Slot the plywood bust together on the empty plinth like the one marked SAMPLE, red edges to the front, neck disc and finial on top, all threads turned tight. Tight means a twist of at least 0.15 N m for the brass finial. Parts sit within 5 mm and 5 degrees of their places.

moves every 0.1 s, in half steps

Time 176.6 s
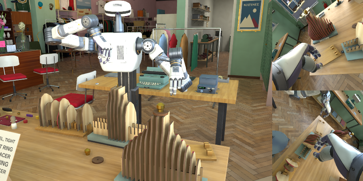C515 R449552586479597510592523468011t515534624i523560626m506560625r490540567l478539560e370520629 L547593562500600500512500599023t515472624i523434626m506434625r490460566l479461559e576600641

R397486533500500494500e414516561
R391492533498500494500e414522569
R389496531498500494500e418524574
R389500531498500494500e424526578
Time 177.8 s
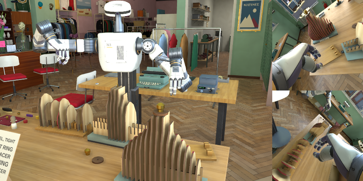C515 R387558606493600503594508467011t515534624i523560626m506560625r490540567l478539560e332536677 L547593562500600500512500599023t515472624i523434626m506434625r490460566l479461559e576600641

R419564540498500496500e483520589
R423570542498500496500e491514586
R425574542
R425576540498500496500
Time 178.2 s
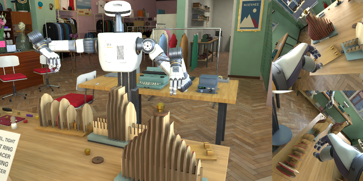C515 R371571615496600502594504467011t515534624i523560626m506560625r490540567l478539560e329540695 L547593562500600500512500599023t515472624i523434626m506434625r490460566l479461559e576600641

R427578542
R427578540498500496500
R433576540
R443572532500500498500
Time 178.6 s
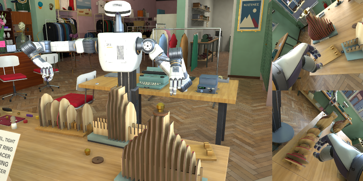C515 R356587623499600501594502467011t515534624i523560626m506560625r490540567l478539560e330541708 L547593562500600500512500599023t515472624i523434626m506434625r490460566l479461559e576600641

R459564525500500498500
R474550513
R488536506
R496518502
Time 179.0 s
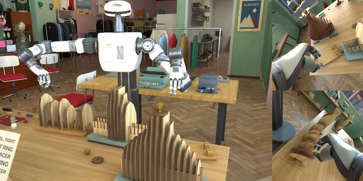C515 R350598626500600500594500467011t515534624i523560626m506560625r490540567l478539560e330542711 L547593562500600500512500599023t515472624i523434626m506434625r490460566l479461559e576600641

hold
hold
hold
hold
R504516498t500497500i500503500m500504500
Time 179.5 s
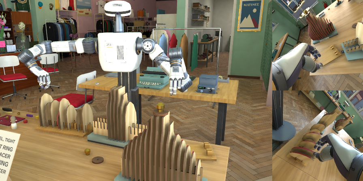C515 R350599627499600500594501467012t515534624i523560626m506560625r490540567l478539560e330542711 L547593562500600500512500599023t515472624i523434626m506434625r490460566l479461559e576600641

R506534498498498498500
R506544500
R504544500
R502538500
